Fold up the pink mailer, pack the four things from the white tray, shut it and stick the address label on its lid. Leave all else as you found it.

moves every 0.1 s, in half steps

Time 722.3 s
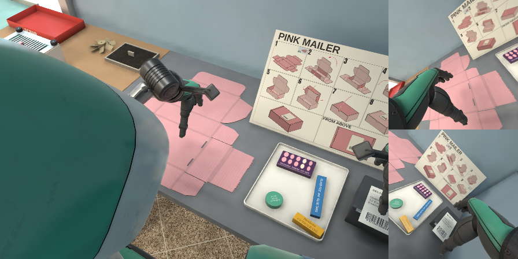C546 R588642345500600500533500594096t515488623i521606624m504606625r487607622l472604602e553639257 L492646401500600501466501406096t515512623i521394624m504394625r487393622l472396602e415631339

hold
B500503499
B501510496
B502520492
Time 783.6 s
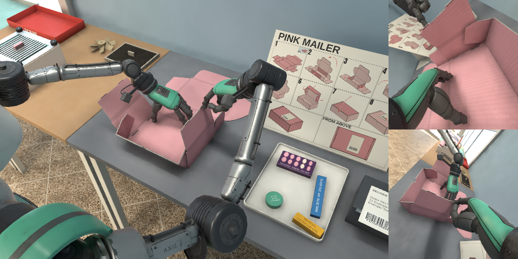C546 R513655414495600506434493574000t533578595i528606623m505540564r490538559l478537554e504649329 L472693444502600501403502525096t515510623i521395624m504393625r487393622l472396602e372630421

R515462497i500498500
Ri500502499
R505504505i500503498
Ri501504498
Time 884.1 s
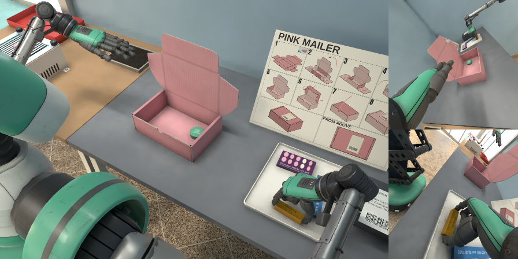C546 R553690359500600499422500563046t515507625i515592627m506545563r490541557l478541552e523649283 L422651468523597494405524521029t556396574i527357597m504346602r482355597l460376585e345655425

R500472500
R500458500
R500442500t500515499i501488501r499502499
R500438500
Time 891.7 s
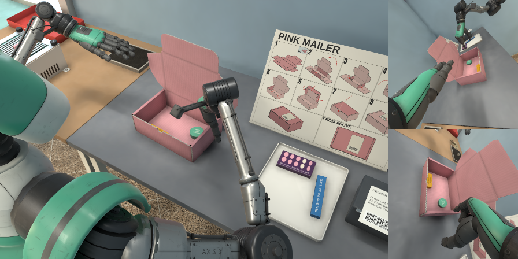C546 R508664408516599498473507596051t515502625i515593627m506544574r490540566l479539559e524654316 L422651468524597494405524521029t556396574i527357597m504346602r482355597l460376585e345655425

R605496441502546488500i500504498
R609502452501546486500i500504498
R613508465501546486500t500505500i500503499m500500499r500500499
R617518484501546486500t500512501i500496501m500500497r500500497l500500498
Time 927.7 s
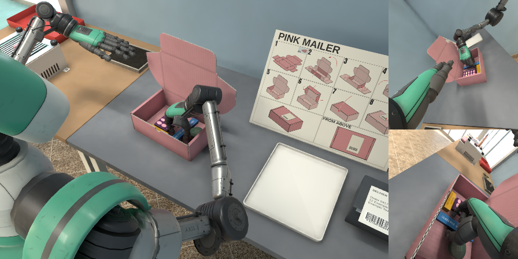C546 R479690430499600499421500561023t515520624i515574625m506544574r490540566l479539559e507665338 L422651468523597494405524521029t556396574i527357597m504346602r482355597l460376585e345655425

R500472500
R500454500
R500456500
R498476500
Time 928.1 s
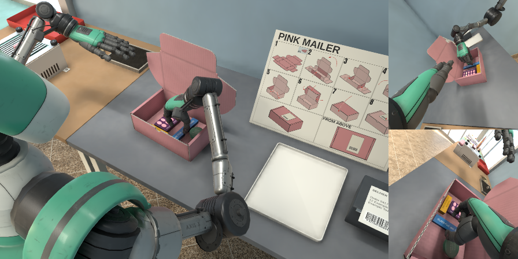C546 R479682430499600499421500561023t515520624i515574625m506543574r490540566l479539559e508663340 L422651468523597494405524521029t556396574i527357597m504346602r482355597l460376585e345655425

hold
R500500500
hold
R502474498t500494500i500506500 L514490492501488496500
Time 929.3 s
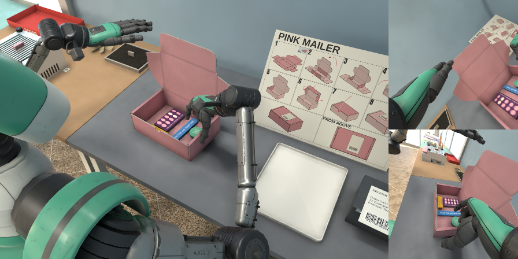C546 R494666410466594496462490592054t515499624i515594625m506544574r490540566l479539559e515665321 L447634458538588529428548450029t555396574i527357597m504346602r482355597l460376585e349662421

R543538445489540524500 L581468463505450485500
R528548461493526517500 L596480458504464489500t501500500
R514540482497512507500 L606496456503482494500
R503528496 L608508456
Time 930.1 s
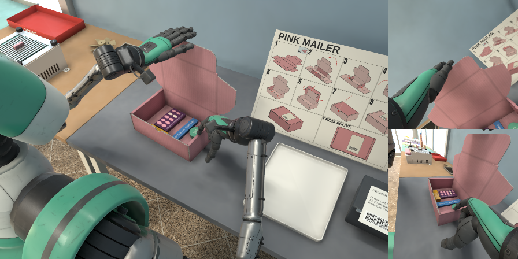C546 R499675404456590501479489597055t515499624i517596625m506544574r490540566l479539559e513670306 L481637442536584540443554438029t556396574i527357597m504346602r482355597l460377585e384663421

Ri497498500 L502536500t501501500
Ri497498500 L498526502t501500500
Ri497498500 L498522500t501500500
L500522502t499500500i500500501l499502502
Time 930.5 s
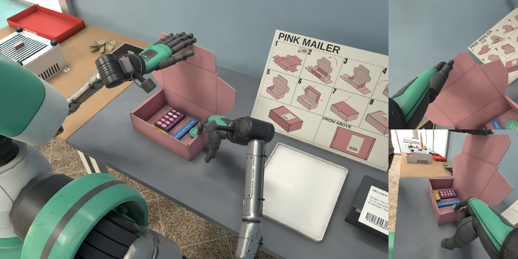C546 R499675404456590501479488597055t515499624i516596625m506544574r490540566l479539559e513670306 L481641442537583541444555439030t557396574i527356596m504346602r482354596l460374582e381666420

Ri497497501
Lt499500500
Ri497496501 Li500502502m500501501r501503503l499503503
Ll499501501
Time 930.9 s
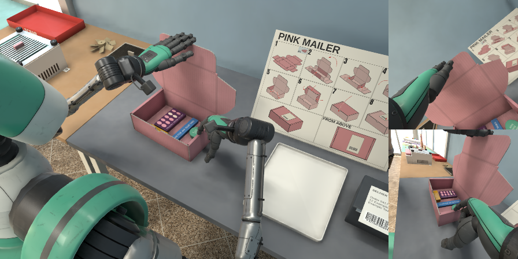C546 R499675404456590501479488597055t515499624i515595626m506544574r490540566l479539559e513670306 L481641442538583541444556439032t555396574i527353593m504346601r482353595l460378586e381666419

L498520500500500498500i500503503l499501500
Ri497496500 L490530488510500490500i500504505r500503503l499500499e462522488
L485538483517500485500i500505505m500502502r500503504l500501499e445530481
L489544486518500481500l500500498e441532476
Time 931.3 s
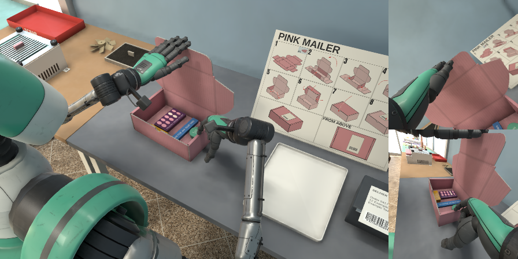C546 R499675404456590501479488597055t515499624i515595625m506544574r490540566l479539559e513670306 L479644439545573551451568446031t555396574i527354594m505346601r482353595l460377586e374670417

L492546488516500483500i501505506m500502503r500503504l499499497
L492550488513500486500i500506507m500502503r500505505l499499497
Ri498495500 L492554488508502489500i500507508r500506507l499498496
L492562490508502491500i500505507m499504505l499498495
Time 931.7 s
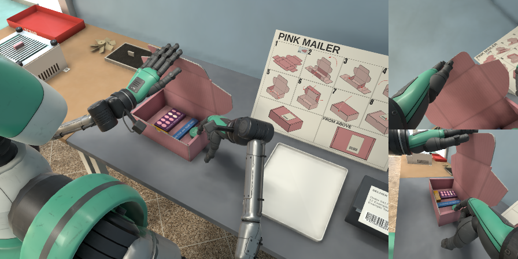C546 R499675403456590501479488597055t515499624i515596625m506544574r490540566l479539559e513670306 L476647435554559560460580456032t555396574i527354593m505344599r482353594l460376584e364676412

Ri498494501 L495574495505500493500r500505506l499498495
L498582500505500495500i500507508m499505506r500506507l499498495
L502576502505500495500i500507507r500506506l499497493e470512476
L503572505i500506506m500502502l500498497
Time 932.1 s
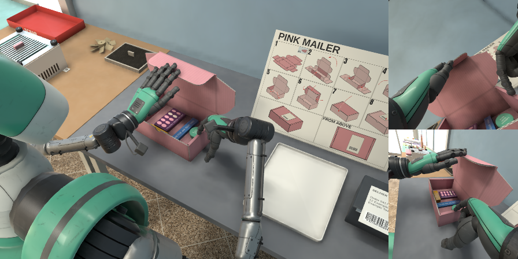C546 R499675404456590501479488597054t515499624i515594626m506544574r490540566l479539559e513670306 L475662433558551564466586463028t555396574i527359599m504349605r482358600l459375582e356680405

Ri498495500 L504566509i501503503m500500499r500503504l500499499
L504558513m501498498r500503503l500500501
L502544513i500501501m501498497r500503503
Lm500499499r500502502
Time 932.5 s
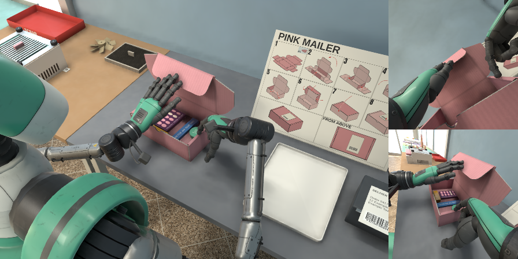C546 R499675404456590501479488597055t515499624i515595625m506544574r490540566l479539559e513670306 L476671435558551564466586463028t555396574i527360600m505346602r483357599l459375583e355681403

L502484509495500503500i499500500l501502502
L506432509493500505500i500499499e521486529
L499398518493500507500r499501501e522474543
L482396529493500507500i500499499e507466546
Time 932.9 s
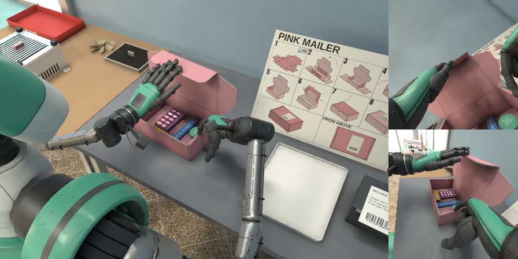C546 R499675404456590501479488597054t515499624i515594625m506544574r490540566l479539559e513670306 L475657437556555562463584460029t555396574i527359599m504347602r482358600l461377585e357678407

R502506498i497494501 L456424550i500498498r499499499e472462541
R510488492 L431464570498500502500r500498498e429458531
R520462490 L416492584r500498498e399450517
R527430487496504497500i499497500 L409496582e391442505
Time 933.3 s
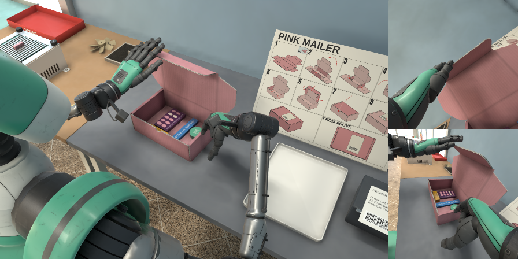C546 R502669402456590499479491597052t515499624i512589626m506544574r490540566l479539559e515668306 L461650452556557561462582458030t555396574i527357597m504347602r482356598l461377585e345669414

R529408497501514496500i502504499 L409498578496502499500r500499499e394430502
R522400521505528495500 L414500577487504502500e402418503
R518396542507540493500i502505500 L435502571473510503500e426410512
R514398556510546492500i501502500 L469504557455516503500e459414525
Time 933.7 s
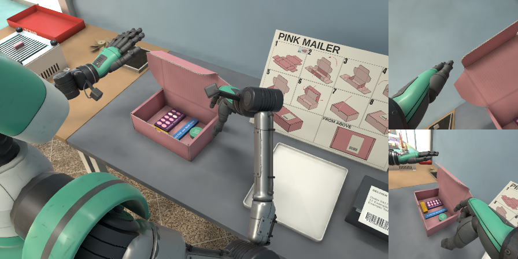C546 R507649408461591512501488599054t515499624i515594625m506544574r490540566l479539559e520661311 L446651467558565549458575450030t555396574i527357597m504347602r482355598l461377585e325653415

R511402559510546490500 L491504545444518505500e486422532
R509408557512546490500 L499504536444518505500e498428530
R508414554512544492500 L498504532446518504500
R499420557510540490500 L496506530446518504500
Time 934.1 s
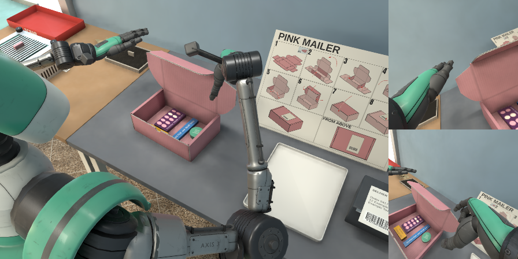C546 R509629420474592529531479593054t515499624i515594625m506544574r490540566l479539559e523653323 L445652473559580512447549431030t555396574i527357597m504347602r482355598l461377585e324638421

R490426563509536485500 L496508530446520504500
R463446574508526479500 L496510530444520503500
R437468583507516475500 L496512530442522505500
R420486588503508472500 L497512528440524505500
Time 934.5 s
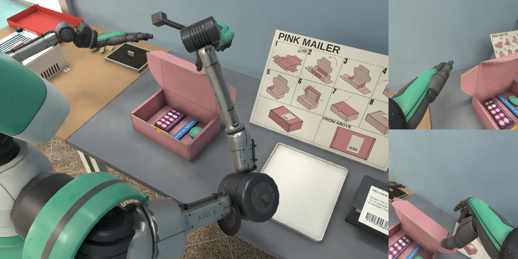C546 R501619436493593536542469585054t515499624i515594625m506544574r490540566l479539559e520643340 L444655478554579471435517426030t555396574i527357597m504347602r482355598l461377585e331637427

R413494589502502470500 L497510526442522503500
R411498589502500468500 L497506516461514503500
R415498583502500470500
R443498552502500480500
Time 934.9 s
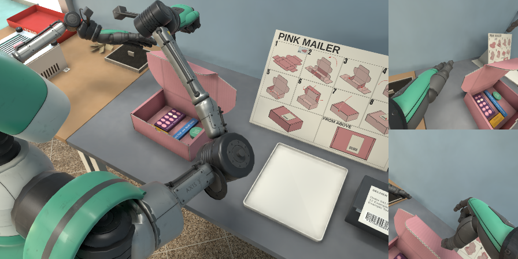C546 R484618454513592537536461585054t515499624i515594625m506544574r490540566l479539559e510635357 L443656480549571449429499430030t555396574i527357597m504347602r482355598l461377585e342639431

R476500520
R498504502 L502500498500500500500
hold
hold
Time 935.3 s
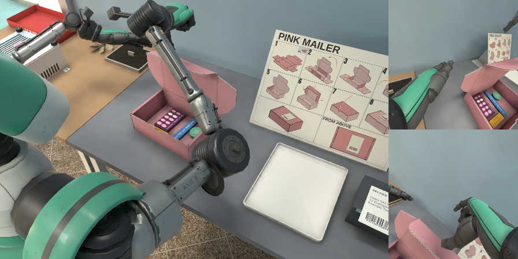C546 R483618455515592537535460585054t515499624i515594625m506544574r490540566l479539559e507634359 L444656480549571449429499430030t555396574i527357597m504347602r482355598l461377585e342639431

hold
hold
L498498500
R498500498
hold
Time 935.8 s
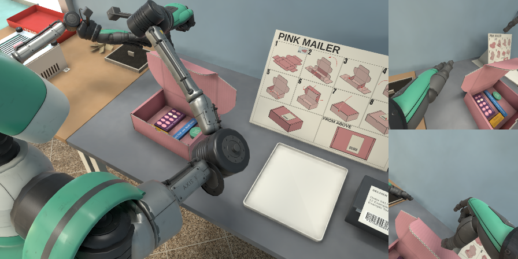C546 R483618455515592537535460585054t515499624i515594625m506544574r490540566l479539559e507634359 L443655480549571449429499430030t555396574i527357597m504347602r482355598l461377585e342639431

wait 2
Lt502501501i499501501m500501501
Lt517516510i496508509m500519515r501507506l500501501
Lt522544528i492516515m499566523r502541522l501515512
Lt504573543i490532523m501600494r506587509l510558516
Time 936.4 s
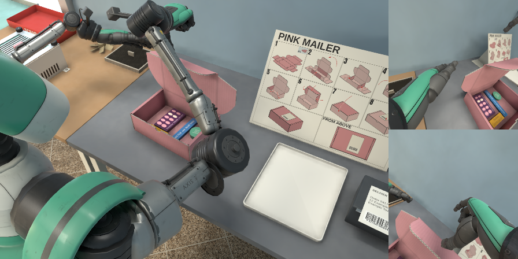C546 R483618455515592537535460585054t515499624i515594625m506544574r490540566l479539559e507634359 L443655480549571449429499430029t570410583i523364605m504369618r483366607l461380588e342639431

Lt463591542i492525516m502588458r507595467l517580489
Lt442578524i496522511m502547451r506563447l515565464
Lt454544508l512529459
Lt477523497m501501492l506504481
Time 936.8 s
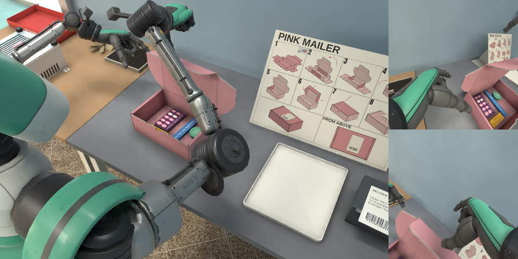C546 R483618455515592537535460585054t515499624i515594625m506544574r490540566l479539559e507634359 L443655480549571449429499430064t526503625i516393623m506456577r490460570l478461567e342639431

Lt493509498m500500497l502500494
Lt494506498l501500497
Ll500500498
Ll500500499
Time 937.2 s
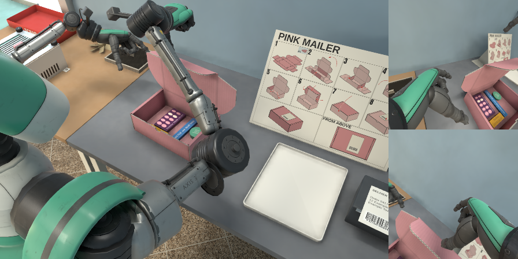C546 R483618455515592537535460585054t515499624i515594625m506544574r490540566l479539559e507634359 L443655480549571449429499430072t517512623i516394623m506456574r490460566l479461560e342639431

hold
hold
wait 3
R504544503491500502500 Lt499492501i499510502
R507586507485500505500 Lt499490501i499511502
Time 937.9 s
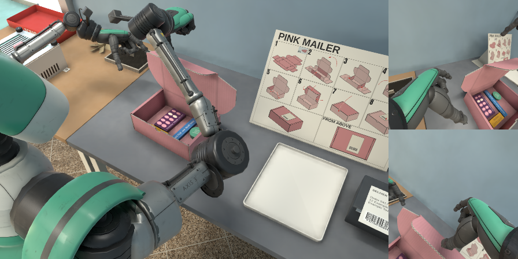C546 R483624455514593534535464586054t515499624i515594625m506544574r490540566l479539559e507635359 L443655480549571449429499430066t515509624i515399624m506456574r490460566l479461560e342639431

R510600512478500508500 Lt500490501
R511584514476500510500 Lt500495501i500506501l500500499
R513576517478500510500e493510503 Li500501500
R515572517482500509500 L503500496t500499500
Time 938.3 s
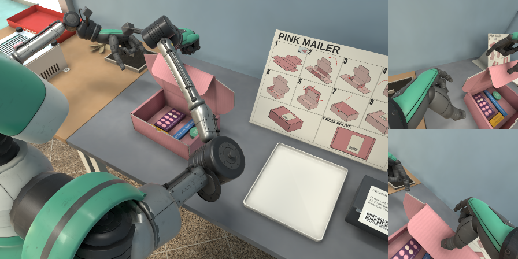C546 R485639458508598520537479590055t515499624i515594625m506544574r490540566l479539559e506640359 L443655480549571449429499430055t515502625i515407626m506456574r490460566l479461560e342639431

R515570515487500506500 L519500485
R512564512491500502500 L536500474
R509552508496500501500 L540500461
R505538505 L531498457
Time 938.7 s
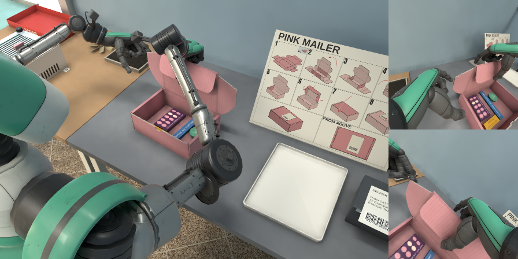C546 R487651460504599512537487592057t515497624i515594625m506545568r490540566l479539559e504643359 L450655474549571449428499430055t515501624i515405625m506456574r490460566l479461559e343640431

R504532503t499503501 L508500461
Rm500497507 L488500467
Rt499504501m500497509 L482500468
Rr499500502 L485500464
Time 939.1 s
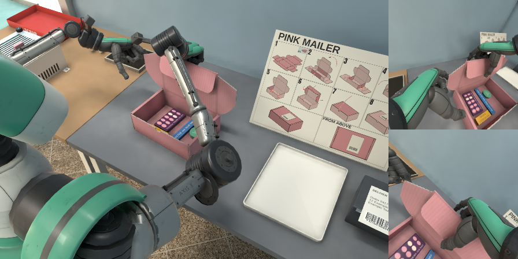C546 R487652460504599512537487592056t515497624i515594625m506544565r490540566l479539560e504643359 L447655466550571449429500430057t515501624i514402624m506456574r490460566l479461559e337639429

Rt499505500m500500514 L492500460i501504501
Rm500501516 L500498457i501506501
Rt500505500m500501517 L508498461i501507502
Rm500501517 L513500466i501508502e490490498
